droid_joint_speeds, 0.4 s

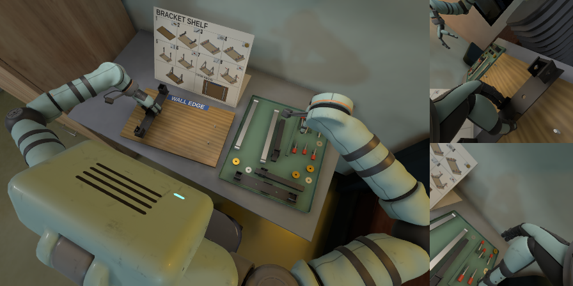R joints 80 65 -52 113 96 -104 96, 536 -180 258, 0 0 -100, 100 0 0, 81, tips 13 -10 103, 18 89 104, 3 90 105. L joints 25 83 -27 100 138 -78 -51, 412 368 77, 0 2 -100, -12 99 2, 34, tips 12 -13 105, 17 -60 105, 3 -61 105. Torso joints 232. Base. Camera 145 -105 833, 31 22 -92, 46 -89 -5

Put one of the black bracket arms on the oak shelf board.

[-0.03, 0.03, 0.02, 0.00, -0.01, 0.03, -0.03, 0.00, 0.000, 0.000, 0.000, 0.000, 0.000, 0.000, 0.000, 0.000, 0.000, 0.02, 0.00, -0.01, 0.03, -0.02, 0.01, 0.04, 0.76, 0.000, 0.000, 0.000, 0.000, 0.000, 0.000, 0.000, 0.000, 0.000, 0.000, -0.002, 0.146, -0.005]
